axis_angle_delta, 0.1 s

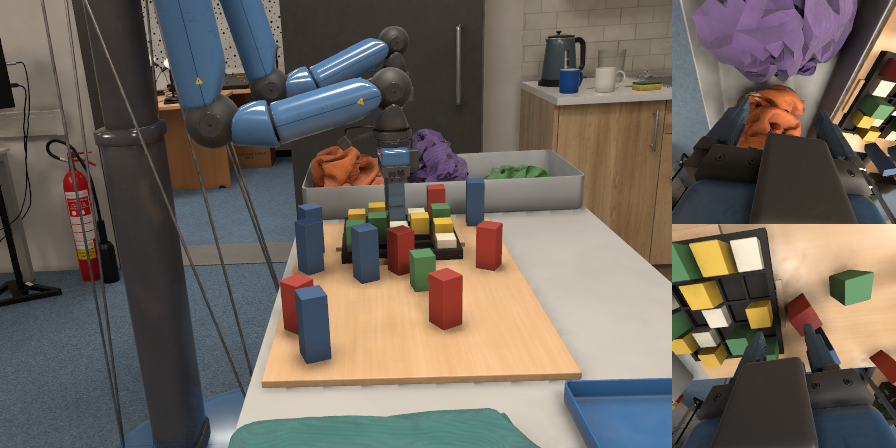R 427 -173 126, 0 1 -100, 7 -100 -1, 55. L 454 282 185, 0 0 -100, 0 -100 0, 94. Base. Camera 382 -1309 480, -6 95 -32, 100 4 -6

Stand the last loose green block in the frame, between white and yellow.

right position: 1.9 -5.2 -0.1; rotation: -0.18 0.08 0.98 2.6
left position: 0.0 0.0 0.0
base: 0.0 0.0 0.0
